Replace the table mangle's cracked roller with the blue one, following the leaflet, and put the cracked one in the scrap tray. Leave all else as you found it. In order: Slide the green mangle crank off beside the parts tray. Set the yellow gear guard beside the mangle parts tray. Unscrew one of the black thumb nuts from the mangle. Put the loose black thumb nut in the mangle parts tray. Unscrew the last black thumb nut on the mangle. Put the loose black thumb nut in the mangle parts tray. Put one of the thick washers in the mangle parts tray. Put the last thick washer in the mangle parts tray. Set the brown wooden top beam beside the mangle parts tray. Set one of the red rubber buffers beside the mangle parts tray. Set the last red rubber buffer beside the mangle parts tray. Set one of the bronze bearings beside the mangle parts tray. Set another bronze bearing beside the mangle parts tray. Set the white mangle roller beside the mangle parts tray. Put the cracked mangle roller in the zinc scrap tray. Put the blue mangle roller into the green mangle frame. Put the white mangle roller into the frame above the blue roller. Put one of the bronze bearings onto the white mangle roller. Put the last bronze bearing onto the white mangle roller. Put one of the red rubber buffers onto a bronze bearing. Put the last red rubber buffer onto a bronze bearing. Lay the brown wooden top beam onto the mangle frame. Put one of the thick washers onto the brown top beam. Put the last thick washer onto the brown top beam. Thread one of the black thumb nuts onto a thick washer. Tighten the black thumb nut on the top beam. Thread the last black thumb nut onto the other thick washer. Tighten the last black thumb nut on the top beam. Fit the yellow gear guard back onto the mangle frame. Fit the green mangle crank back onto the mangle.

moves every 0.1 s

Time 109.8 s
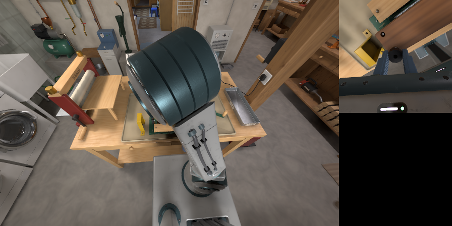C554 R478634349501600500592499461026e502524282

hold
hold
R502499500500503501515
R502499500500510501510
R502499500500529500500e492503494
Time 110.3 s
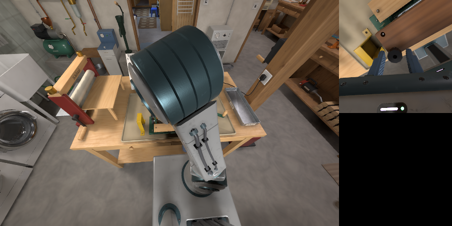C554 R478634349500600500591500458039e502524282

R500500500500547500500
R498500500500556500500e480507490
R500500500500558500500
R501500500499558500500e475511488
R500501500499558500500
